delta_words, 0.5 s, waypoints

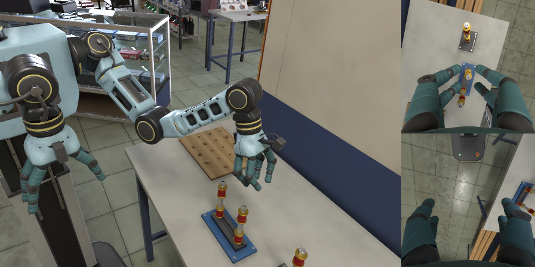R -252 410 406, 0 100 0, 74 0 67, 112, tips 19 -66 131, 19 66 131, -19 66 131, -19 -66 131. L 158 497 526, 23 94 -24, -74 0 -68, 23, tips 19 20 131, 19 -19 131, -19 -20 131, -19 20 131. Base. Camera 802, 2 57 82, 100 -3 0

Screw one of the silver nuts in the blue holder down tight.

R right 0 L left 24 down 53 away 8 tipaway 6 ccw 37 tipleft 10t500500500i500500500m500500500r500500500 B500500500
